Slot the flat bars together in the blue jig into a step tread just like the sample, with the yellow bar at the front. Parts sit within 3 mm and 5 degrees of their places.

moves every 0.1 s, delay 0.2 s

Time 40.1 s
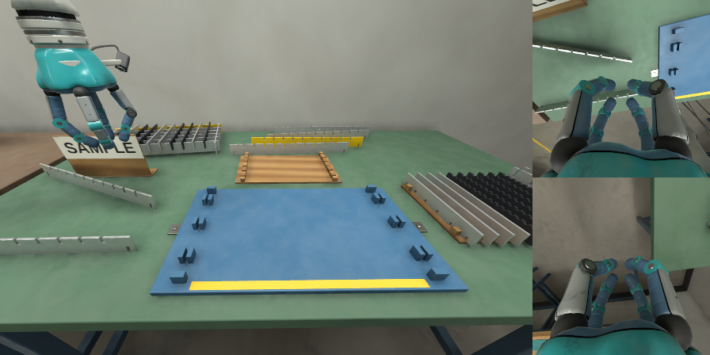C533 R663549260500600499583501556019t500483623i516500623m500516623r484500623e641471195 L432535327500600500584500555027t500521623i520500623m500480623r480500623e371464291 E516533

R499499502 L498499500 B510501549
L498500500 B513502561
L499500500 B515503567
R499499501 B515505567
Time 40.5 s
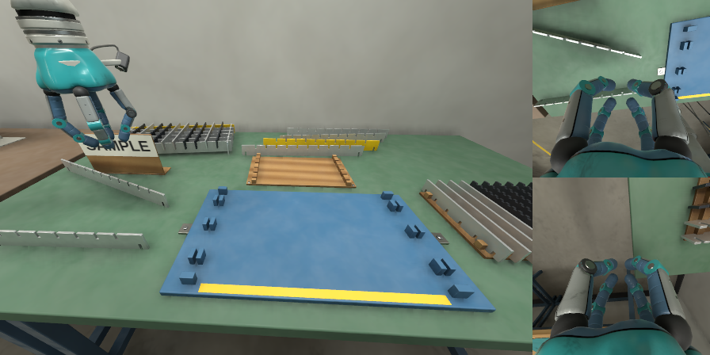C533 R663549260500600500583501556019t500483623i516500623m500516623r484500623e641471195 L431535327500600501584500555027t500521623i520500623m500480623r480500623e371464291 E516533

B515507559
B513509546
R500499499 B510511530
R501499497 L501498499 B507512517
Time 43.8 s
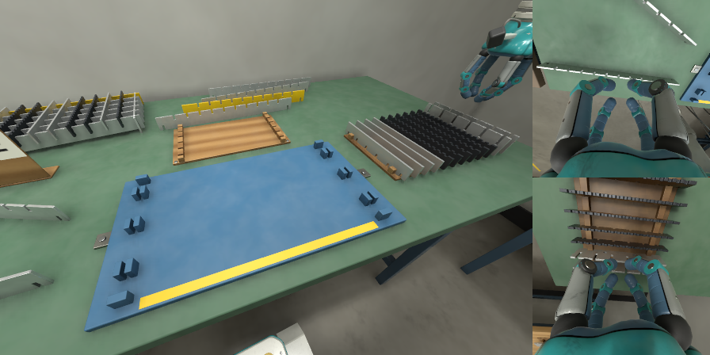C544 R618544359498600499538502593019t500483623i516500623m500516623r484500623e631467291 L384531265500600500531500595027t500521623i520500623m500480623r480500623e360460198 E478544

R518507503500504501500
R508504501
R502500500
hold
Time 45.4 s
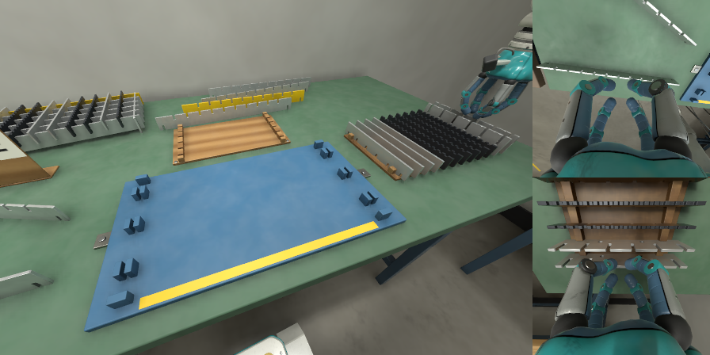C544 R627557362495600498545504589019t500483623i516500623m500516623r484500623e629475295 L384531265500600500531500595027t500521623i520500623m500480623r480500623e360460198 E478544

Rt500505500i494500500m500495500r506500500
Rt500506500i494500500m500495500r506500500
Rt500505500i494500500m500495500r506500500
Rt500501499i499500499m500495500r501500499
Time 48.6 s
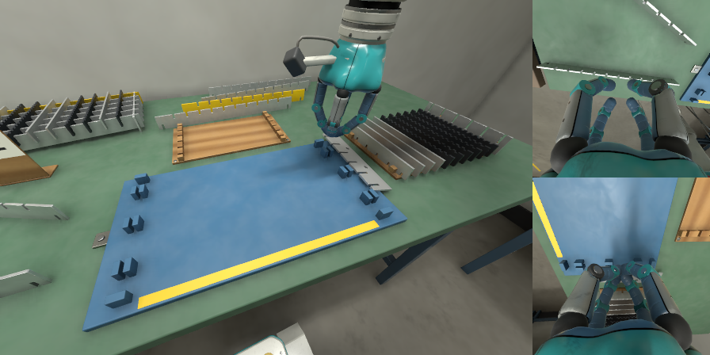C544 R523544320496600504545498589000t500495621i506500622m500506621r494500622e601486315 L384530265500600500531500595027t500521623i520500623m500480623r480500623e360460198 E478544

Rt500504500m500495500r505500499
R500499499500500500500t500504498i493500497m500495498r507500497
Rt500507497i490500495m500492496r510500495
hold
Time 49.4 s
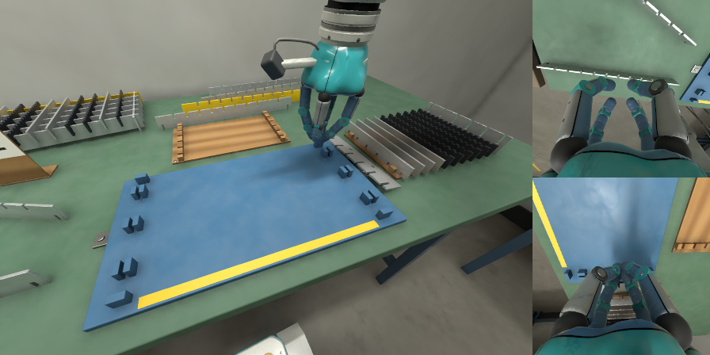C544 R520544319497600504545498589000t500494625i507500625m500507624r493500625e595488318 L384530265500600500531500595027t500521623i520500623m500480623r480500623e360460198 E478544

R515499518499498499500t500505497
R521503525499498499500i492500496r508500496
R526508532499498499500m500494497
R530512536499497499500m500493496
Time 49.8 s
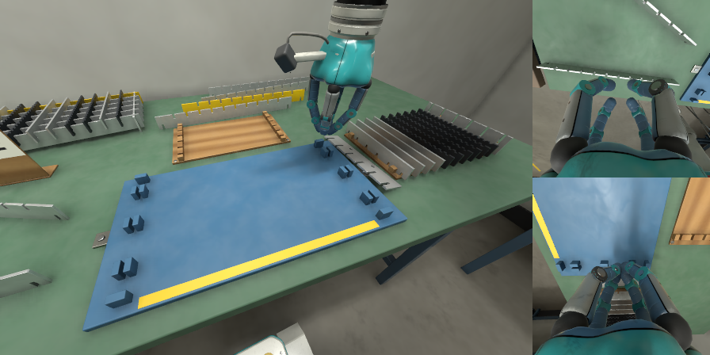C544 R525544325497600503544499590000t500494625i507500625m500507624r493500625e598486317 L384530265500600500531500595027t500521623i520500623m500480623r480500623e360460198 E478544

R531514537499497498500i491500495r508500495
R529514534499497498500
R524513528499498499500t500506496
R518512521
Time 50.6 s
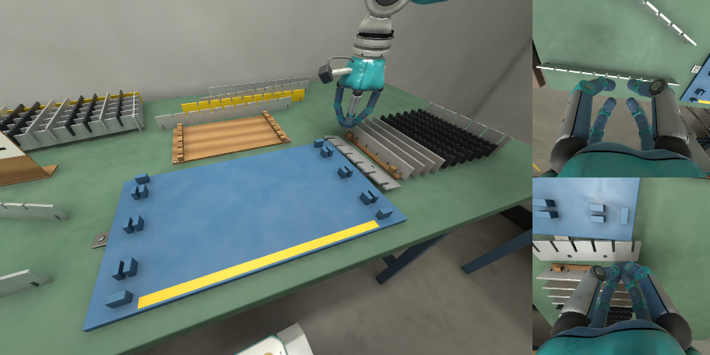C544 R544555348500600500538500592000t500494624i507500625m500507624r493500625e606485313 L384530265500600500531500595027t500521623i520500623m500480623r480500623e360460198 E478544

Ri492500496
Rt500505497
R500500498500500499500r507500496
R499502498501500496500i492500496
R498507497502500495500
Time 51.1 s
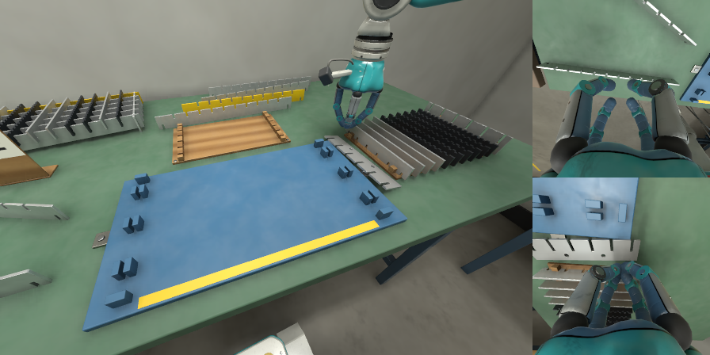C544 R544555349500600500538500592000t500494624i508500625m500507624r493500624e606486313 L384530265500600500531500595027t500521623i520500623m500480623r480500623e360460198 E478544

R498515498502500495500
R500519498501500496500t500504497m500494496
R501516499
R502510499i493500496
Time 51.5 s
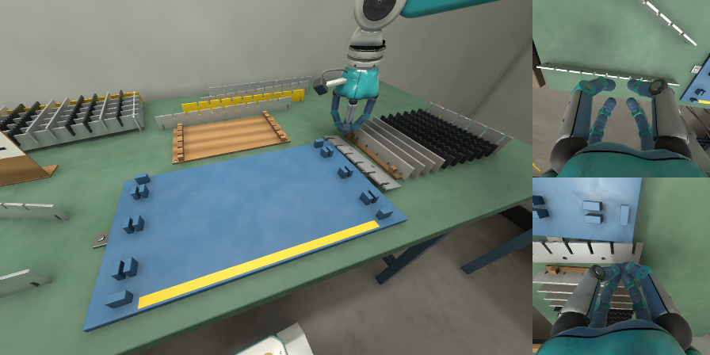C544 R544559348507600502538496592000t500494623i508500625m500507624r493500624e603488314 L384530265500600500531500595027t500521623i520500623m500480623r480500623e360460198 E478544

Rm500494497
hold
hold
R500499500
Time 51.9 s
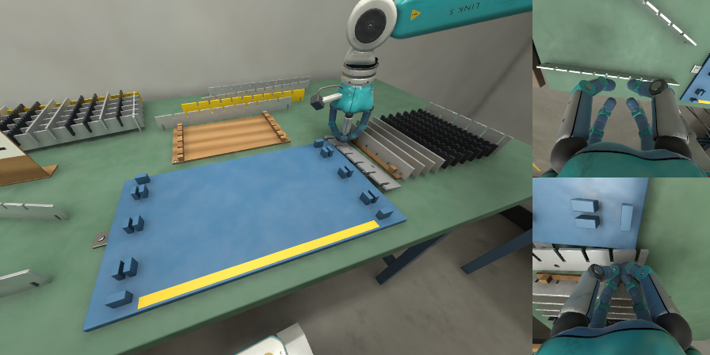C544 R544565348508600502538495592000t500493623i507500624m500507623r493500624e602491314 L384530265500600500531500595027t500521623i520500623m500480623r480500623e360460198 E478544

R500500500r506500497
R500501499
R500501499
R501501499
R501501499
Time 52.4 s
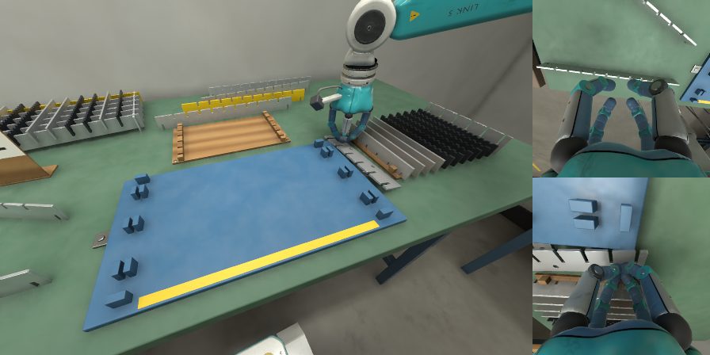C544 R544565348508600502538495592000t500493623i507500624m500507623r493500624e602491314 L384530265500600500531500595027t500521623i520500623m500480623r480500623e360460198 E478544

R501501500t500504498i494500497m500494497
R502501502500501500500
R503501503501502500500
R503501505501502500500
R502500505500502500500
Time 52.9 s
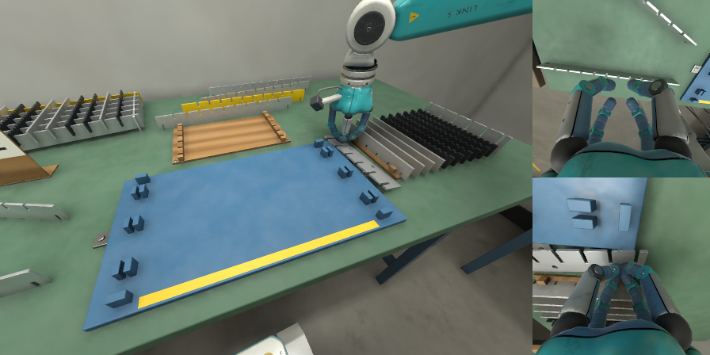C544 R544565349508600502539495592000t500493623i507500624m500507623r493500624e602491314 L384530265500600500531500595027t500521623i520500623m500480623r480500623e360460198 E478544

R501500505m500495497
R499500505t500503497i495500497
R498500506
R498500508
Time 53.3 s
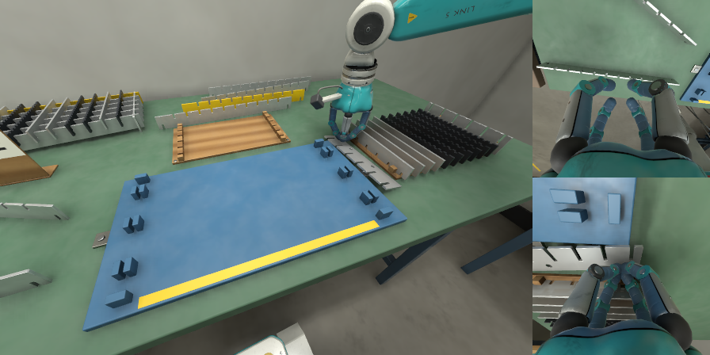C544 R545566351508600503541494591000t500493623i507500624m500507623r493500624e601491314 L384530265500600500531500595027t500521623i520500623m500480623r480500623e360460198 E478544

R497500510
R496500512r505500497
R495500514
R495500515
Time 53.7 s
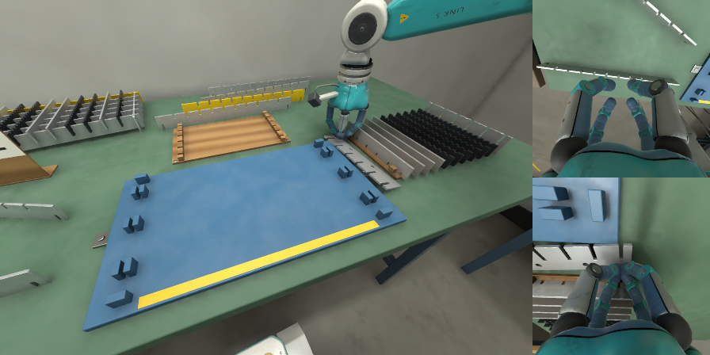C544 R544566354508600502541494591001t500493622i507500623m500507623r493500624e599492315 L384530265500600500531500595027t500521623i520500623m500480623r480500623e360460198 E478544

R495500516
R496499517t500498500i500500501m500499500r500500501
R495499516r500500501
R495500516m500498500r501500500
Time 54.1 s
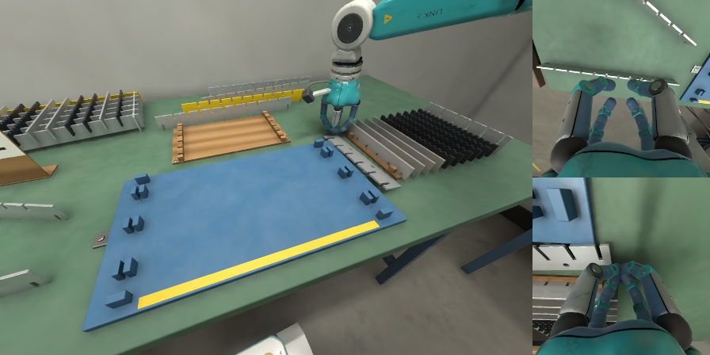C544 R542567361508600502541495591001t500493622i507500623m500507623r493500624e594493317 L384530265500600500531500595027t500521623i520500623m500480623r480500623e360460198 E478544

R495501516r501500499
R495501516i499500499
R496501514t500498501i500500499m500498499r500500499
R496500513t500503497i491500494m500490493r510500493
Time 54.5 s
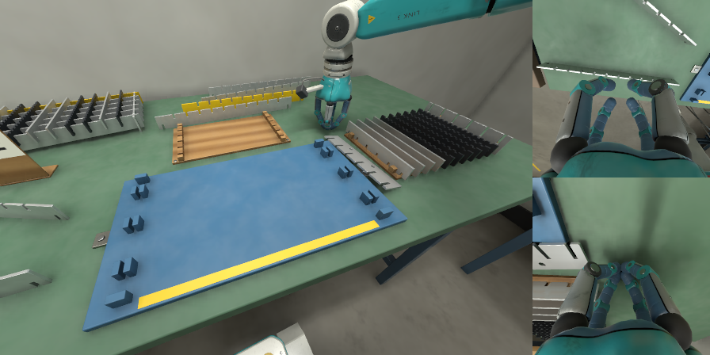C544 R540567368508600502541495591004t500491622i508500625m500508624r492500625e587493319 L384530265500600500531500595027t500521623i520500623m500480623r480500623e360460198 E478544

R497500512t500510493i482500486m500480485r521500485
R498500509t500516488i475500478m500473477r527500477
R498499505t500509494i483500487m500481486r518500487
R499499503t500502499i493500495m500491494r508500495
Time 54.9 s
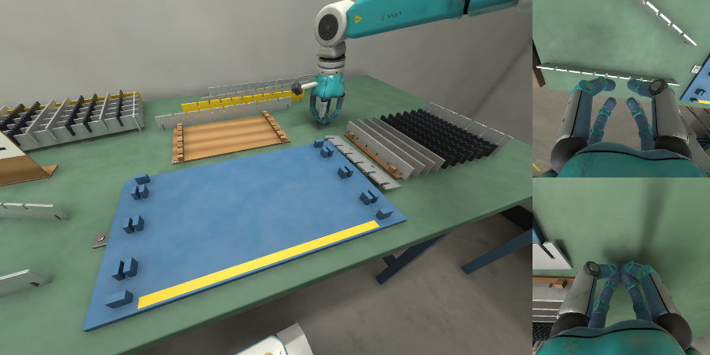C544 R538568374508600502541495591001t500492620i506500622m500506623r494500622e580494320 L384530265500600500531500595027t500521623i520500623m500480623r480500623e360460198 E478544

Rt500496502i500500501m500498499r501500500
Ri499500500
Ri499500499m500498498r502500499
Ri499500499m500497498
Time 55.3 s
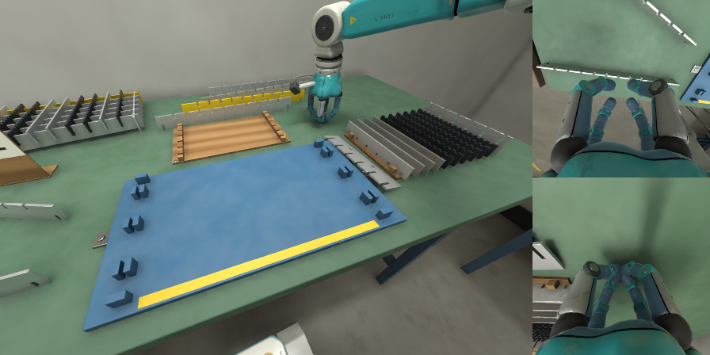C544 R537568376508600502541495591003t500491621i506500622m500508622r493500622e578494321 L384530265500600500531500595027t500521623i520500623m500480623r480500623e360460198 E478544

Rt500507496i490500493m500487491r512500492
Rt500514491i480500484m500478483r521500483
R500495499t500516490i476500481m500474480r525500480
R500489499i476500482
R500487498r524500482
R500492498i476500483m500474482r525500482
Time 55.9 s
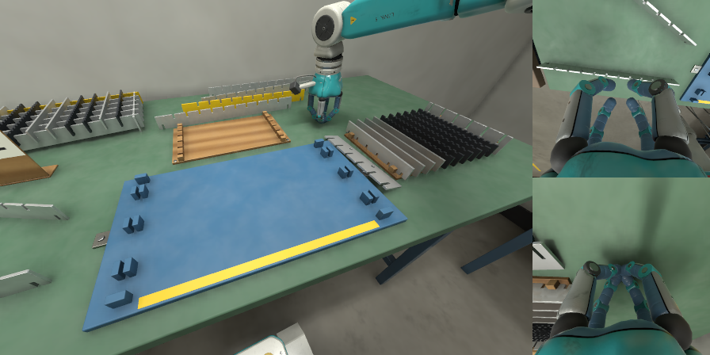C544 R537568376508600502541495591000t500493619i505500620m500506621r495500620e578494320 L384530265500600500531500595027t500521623i520500623m500480623r480500623e360460198 E478544

Ri475500482
Rm500474481r526500481
Rt500510495i480500487m500479486r520500486
Rt500503499i489500494m500488493r511500494
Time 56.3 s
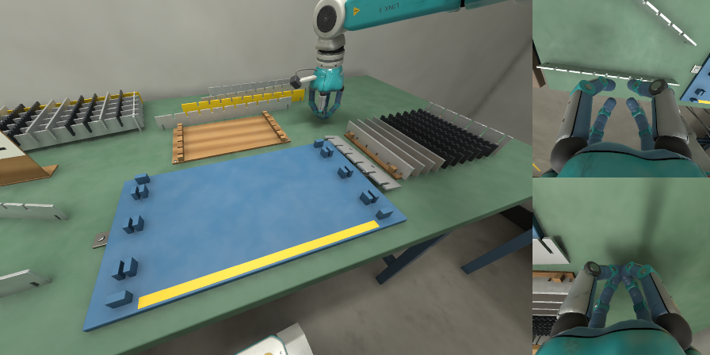C544 R537565375508600502541495591000t500493620i505500621m500506622r495500622e580492321 L384530265500600500531500595027t500521623i520500623m500480623r480500623e360460198 E478544

Rt500498501i497500499m500496498r503500498
Rm500496498r503500498
Rt500499500i497500498
Rr504500498
Rt500501500m500495497
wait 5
Rt500502500
hold
hold
hold
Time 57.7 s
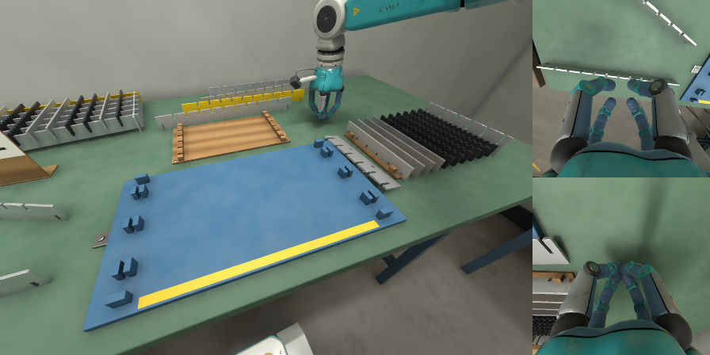C544 R537565375508600502541495591004t500491622i506500622m500508623r494500623e580492321 L384530265500600500531500595027t500521623i520500623m500480623r480500623e360460198 E478544

R500493499t500501499i497500498m500496498r503500498
R500486498t500499500i502500500m500500499r499500499
R502481490t500497500i508500500m500506500r493500500
R506481480t500496501i509500501m500507500r491500501
R512485466500501500500r493500501
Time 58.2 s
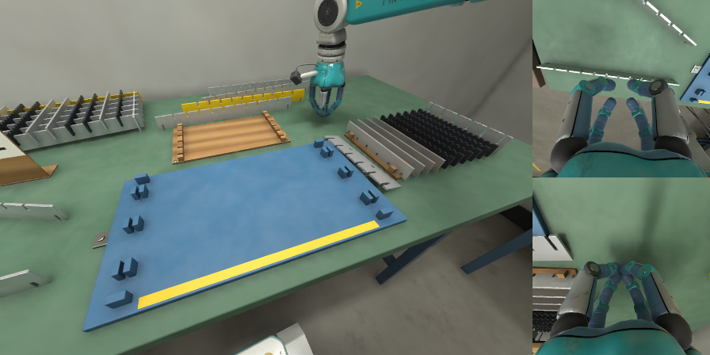C544 R537561375508600502541495591006t500490622i507500622m500509623r493500622e581491321 L384530265500600500531500595027t500521623i520500623m500480623r480500623e360460198 E478544

R515490454i504500501m500503501
R517493447500501500500i501500500r499500500
R518495444
R518496443500501499500i499500500m500499500r501500500
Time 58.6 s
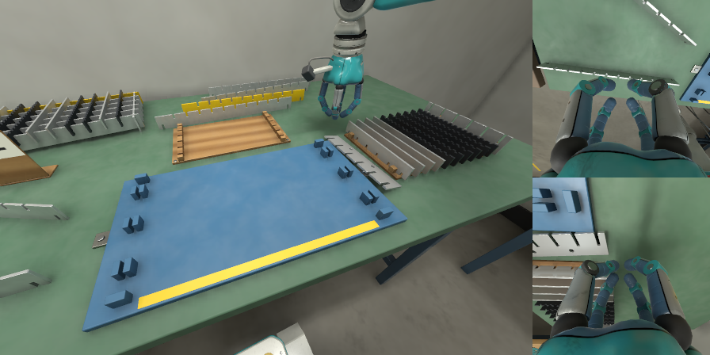C544 R542556359508600503542494591015t500487623i515500623m500515623r485500623e595487318 L384530265500600500531500595027t500521623i520500623m500480623r480500623e360460198 E478544

R518497444
R518499444499502500500
R518500444i499500500m500499500
R518500445i499500500m500499500r501500500
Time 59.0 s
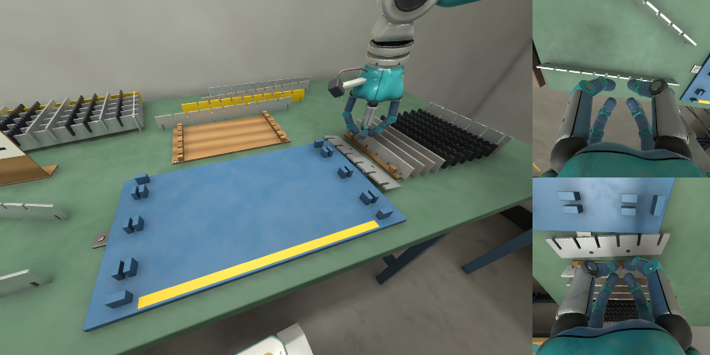C544 R550555335509599504543492590015t500486623i515500623m500515623r486500623e610483311 L384530265500600500531500595027t500521623i520500623m500480623r480500623e360460198 E478544

R517501449500501499500
R514502456
R511502465
R508503476
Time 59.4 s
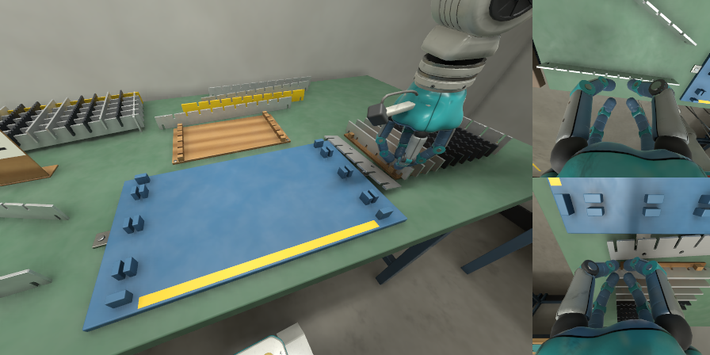C544 R558556313510599504544492589014t500486623i514500623m500514623r487500623e621481303 L384530265500600500531500595027t500521623i520500623m500480623r480500623e360460198 E478544

R505503485
R502502492
hold
hold
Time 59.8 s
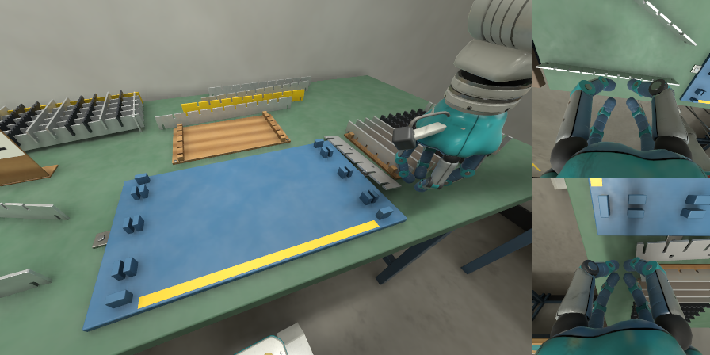C544 R561557304510599504545492589014t500486623i514500623m500514623r487500623e624481299 L384530265500600500531500595027t500521623i520500623m500480623r480500623e360460198 E478544

hold
R501505500500501499500
R502511500501501498500
R502515500501500497500
R501515500501500497500
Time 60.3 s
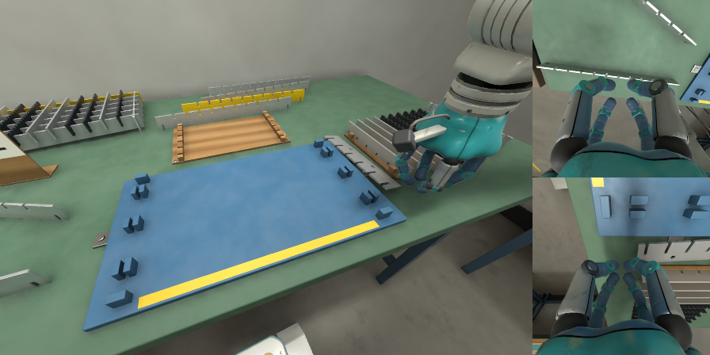C544 R561558304511599504545492589014t500486623i514500623m500514623r487500623e624482299 L384530265500600500531500595027t500521623i520500623m500480623r480500623e360460198 E478544

R501513500
R500510500
R500507502
R499504505
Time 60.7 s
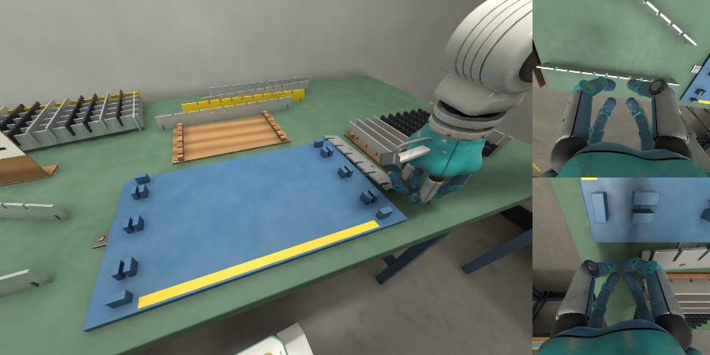C544 R561565304514599505545489589014t500486623i514500623m500514623r487500623e622487300 L384530265500600500531500595027t500521623i520500623m500480623r480500623e360460198 E478544

R498501506
R497499507
R497499509
R497499510
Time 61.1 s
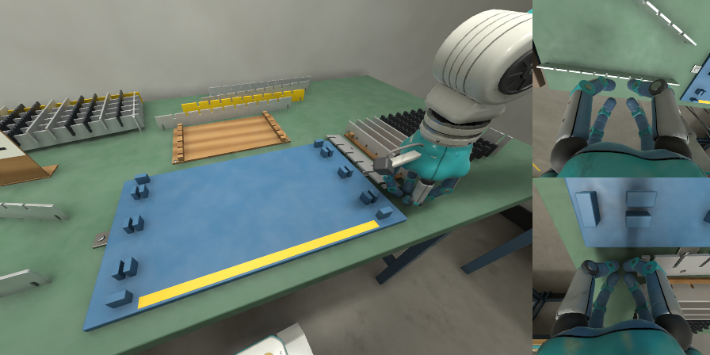C544 R561567305514599504545489589014t500487623i513500623m500514623r487500623e621488300 L384530265500600500531500595027t500521623i520500623m500480623r480500623e360460198 E478544

R496499512
R495499514
R495499515
R495499514
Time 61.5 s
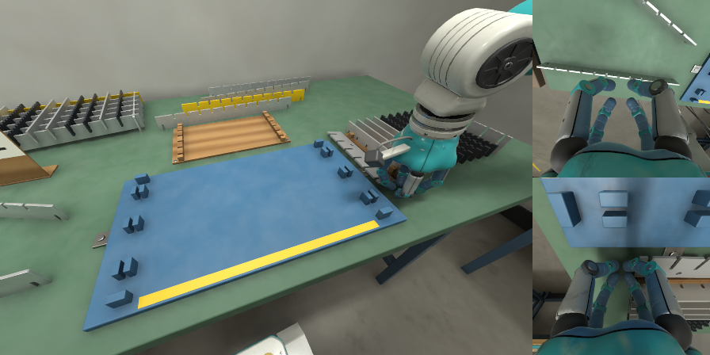C544 R559567310514599505545489589014t500487623i513500623m500514623r487500623e620489302 L384530265500600500531500595027t500521623i520500623m500480623r480500623e360460198 E478544

R495499515
R495499516500500499500
R495500516
R495500516i502500501
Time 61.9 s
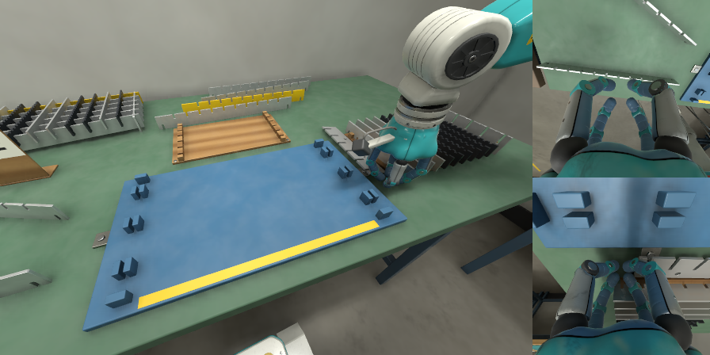C544 R557567317514599504545490589014t500487623i512500623m500514623r487500623e617489304 L384530265500600500531500595027t500521623i520500623m500480623r480500623e360460198 E478544

R495499516
R495499516
R495499515
R495499515
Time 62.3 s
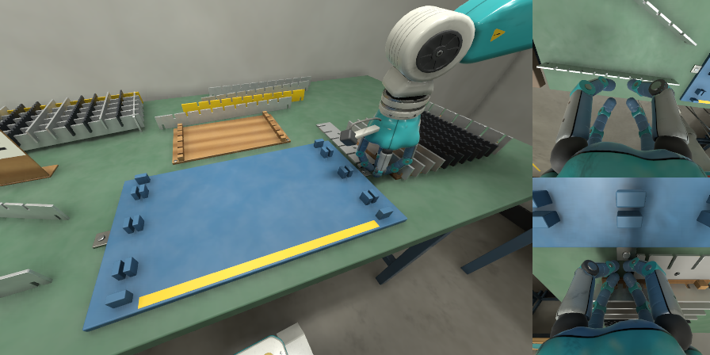C544 R555567324515599504545489589013t500487623i513500623m500514623r487500623e614490306 L384530265500600500531500595027t500521623i520500623m500480623r480500623e360460198 E478544

R496499513
R497499511
R498499508t500500501
R498499506
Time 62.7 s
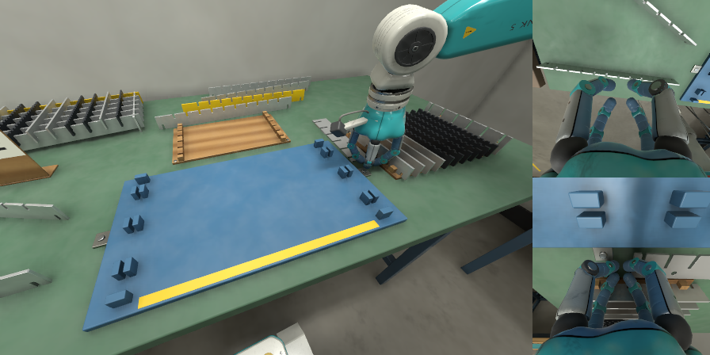C544 R553567330515599504545490589013t500487623i513500623m500514623r487500623e611491308 L384530265500600500531500595027t500521623i520500623m500480623r480500623e360460198 E478544

hold
hold
hold
R500494499i500500499
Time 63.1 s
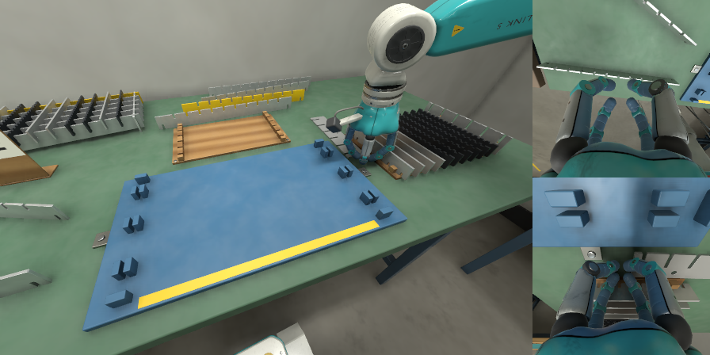C544 R552567333515599504545489589013t500487623i513500623m500514623r487500623e610491309 L384530265500600500531500595027t500521623i520500623m500480623r480500623e360460198 E478544

R500488498t500496500i504500500m500503500r496500500
R499479501t500487500i512500500m500512500r488500500
R498473506500500501500t500480499i520500500m500520500r480500500
R495472516500500502500t500475499i525500500m500526500r474500500
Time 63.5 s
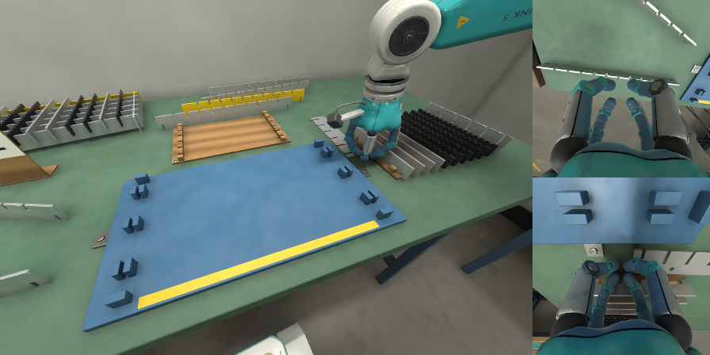C544 R552564332515599504545490589016t500485624i515500623m500515623r485500623e610490309 L384530265500600500531500595027t500521623i520500623m500480623r480500623e360460198 E478544

R491476525499501503500t500477499i525500500m500525500r475500500
R489482535499501504500t500485500
R488488542499501505500
R488494544499501505500
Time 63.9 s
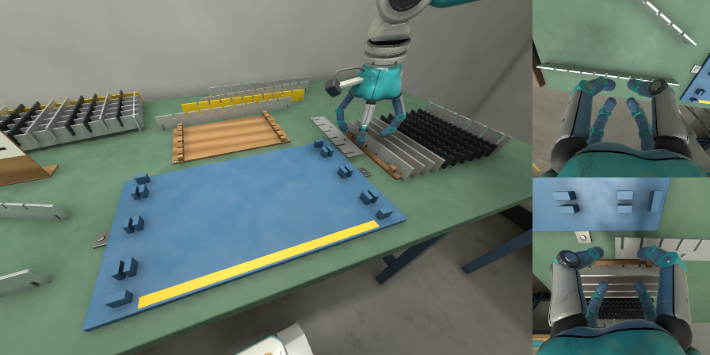C544 R549553341511599503546492588070t500457623i541500623m500541624r459500623e609485311 L384530265500600500531500595027t500521623i520500623m500480623r480500623e360460198 E478544

R488497543499501505500
R488499540499501505500
R490500535499501504500
R493499528500500503500
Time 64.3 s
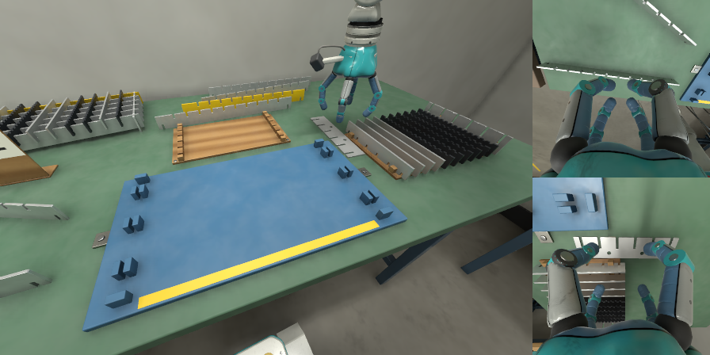C544 R543551360504600501548498588080t500453623i547500623m500547623r453500623e601485316 L384530265500600500531500595027t500521623i520500623m500480623r480500623e360460198 E478544

R495499520500500502500
R497499513
R498499507
R499498504501500500500
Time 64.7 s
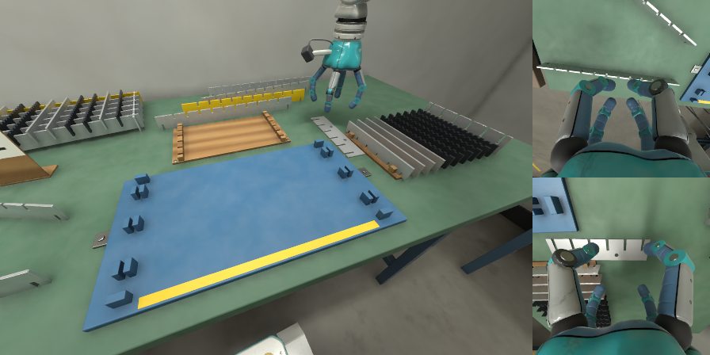C544 R540552371499600499548501588080t500453623i547500623m500547623r453500623e592487319 L384530265500600500531500595027t500521623i520500623m500480623r480500623e360460198 E478544

hold
hold
hold
R501503498
R500509498
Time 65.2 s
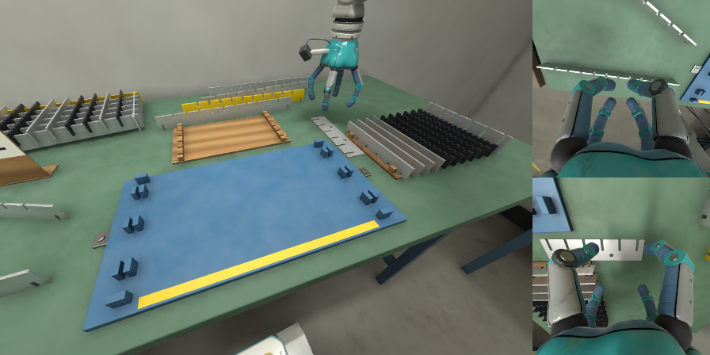C544 R539552372499600500548500588080t500453623i547500623m500547623r453500623e589487320 L384530265500600500531500595027t500521623i520500623m500480623r480500623e360460198 E478544

R499516498
R499520497499500501500
R500522497
R500520499500500500500
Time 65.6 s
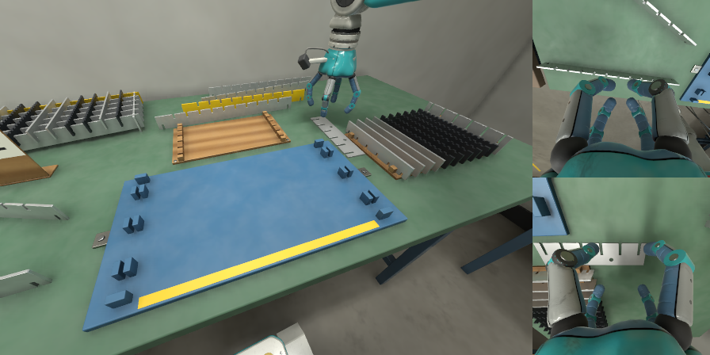C544 R539557372499600500548500588080t500453623i547500623m500547623r453500623e589489320 L384530265500600500531500595027t500521623i520500623m500480623r480500623e360460198 E478544

R500515499
R500509499
R501504499
hold
